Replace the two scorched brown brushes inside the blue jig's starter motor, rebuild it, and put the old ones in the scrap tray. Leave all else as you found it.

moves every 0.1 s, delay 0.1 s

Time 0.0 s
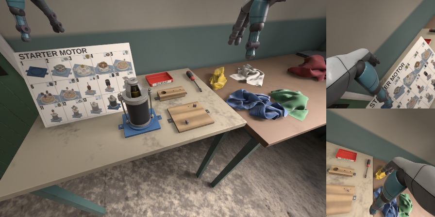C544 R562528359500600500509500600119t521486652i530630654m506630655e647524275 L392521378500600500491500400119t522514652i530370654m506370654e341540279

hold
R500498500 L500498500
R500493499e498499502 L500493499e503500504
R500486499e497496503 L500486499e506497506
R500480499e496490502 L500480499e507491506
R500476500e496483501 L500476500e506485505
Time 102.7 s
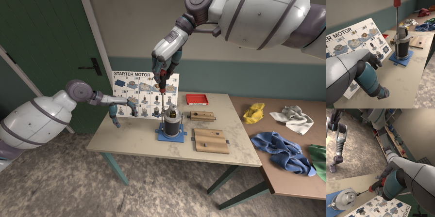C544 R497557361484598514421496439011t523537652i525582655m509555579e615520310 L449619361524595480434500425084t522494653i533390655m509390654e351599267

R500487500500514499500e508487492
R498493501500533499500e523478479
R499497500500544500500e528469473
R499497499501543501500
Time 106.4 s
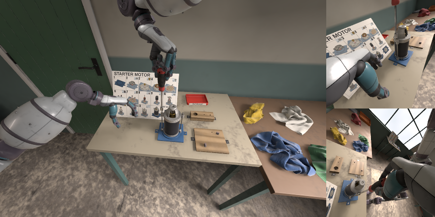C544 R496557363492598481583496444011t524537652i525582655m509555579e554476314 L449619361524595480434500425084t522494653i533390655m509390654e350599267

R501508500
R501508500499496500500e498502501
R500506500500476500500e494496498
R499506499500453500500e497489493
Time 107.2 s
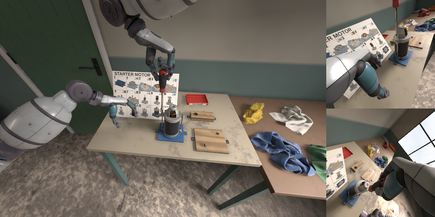C544 R497558363510598480596496526011t523537652i525582655m509555579e559470310 L449619361524595480434500425084t522494653i534390655m509390654e351599268

R502503498501437500500e547487483
R502503498501437500500
R501503498500437500500e567504484
R502503498500437500500e573513483
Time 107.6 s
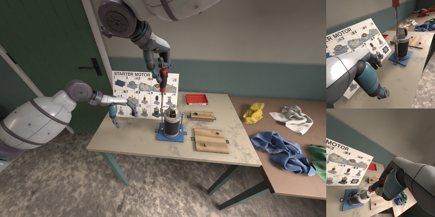C544 R497558363520598493551496586011t523537652i525582655m509555579e574466305 L449619361524595480434501425084t522494653i534390655m509390654e350599268

R502503498500440501500e575521483
R502502497500443502500
R502503498500449502500e562531486
R502503499500456501500
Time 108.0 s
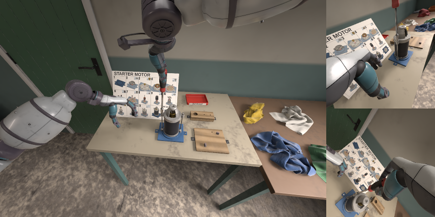C544 R497558362517598512462496592011t524537652i525582655m509555579e607476297 L449619361524595480434501424084t522494653i533390655m509390654e350599268

R501503499500460501500
R501503499499462501500
R502503499499465501500e525530498
R502503500499467501500
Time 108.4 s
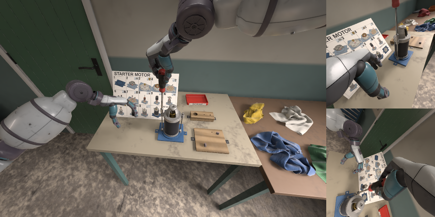C544 R497558362509598519423495563011t525537652i524582654m509555579e618485295 L449619361524595480434500424084t522494653i534390655m509390654e350599268

R502502500499467501500
R501502500499466500500
R501502500499465500500e505542515
R501502499498464500500
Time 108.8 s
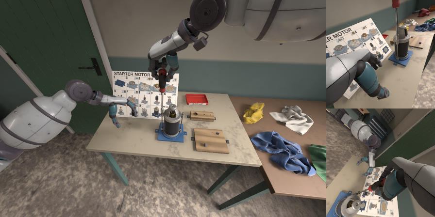C544 R497557362498598521401495516011t525537653i524582654m509555579e625503298 L449619361524595480434500425084t522494653i534390655m509390654e350599268

R501502499498463500500
R501502499499459499500e482535525
R501501500499453499500
R500501500499460499500e470520526
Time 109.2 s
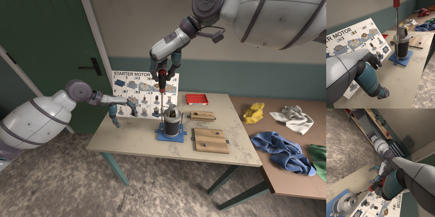C544 R497557361487598517407495463011t525537653i524582654m509555579e619518307 L449619361523595480434500425084t522494653i534390655m509390654e350598268

R499501501498478499500
R499497500
R500490499
R501486499500511499500e508488492
